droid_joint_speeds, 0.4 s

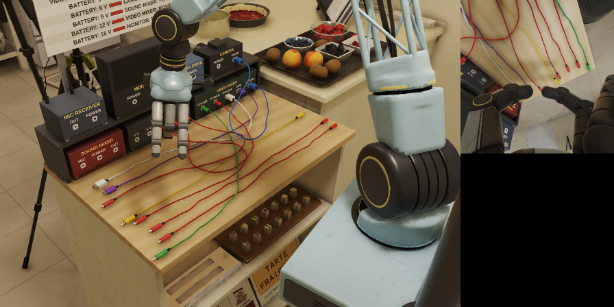R joints 36 26 39 116 -13 39 -125, 647 -4 202, 9 13 -99, -70 72 3, 15, tips 0 -20 158, 30 125 157, 0 18 160, -30 124 157. Torso joints 493. Camera -56 687 832, 48 -66 -59, -81 -59 0

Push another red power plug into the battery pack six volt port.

[-0.01, 0.03, 0.24, 0.14, -0.05, 0.04, -0.39, 0.90, 0.000, 0.000, 0.000, 0.000, 0.000, 0.000, 0.000, 0.000, 0.000, 0.000, 0.000, 0.000, 0.000]
